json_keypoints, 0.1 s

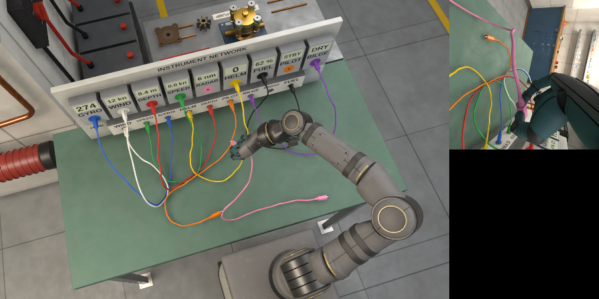R 449 61 188, 60 34 -72, -55 83 -6, 3, tips 14 26 91, 18 47 92, 6 38 52. Base. Camera 67 196 1181, 35 -10 -93, -29 -96 -1
{"arm": {"points": [376.4, 19.5, 274.0, 455.1, 51.2, 188.4, 442.4, 70.5, 187.0], "thumb": [14.1, 26.5, 90.7], "index": [17.9, 46.9, 92.4], "middle": [5.7, 37.5, 52.2]}, "base": [0.0, 0.0, 0.000]}

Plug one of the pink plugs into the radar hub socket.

{"arm": {"points": [403.6, -29.0, 265.2, 485.8, -8.6, 179.6, 477.8, 9.7, 178.6], "thumb": [16.0, 32.3, 87.9], "index": [15.7, 42.0, 89.5], "middle": [5.7, 37.5, 53.2]}}
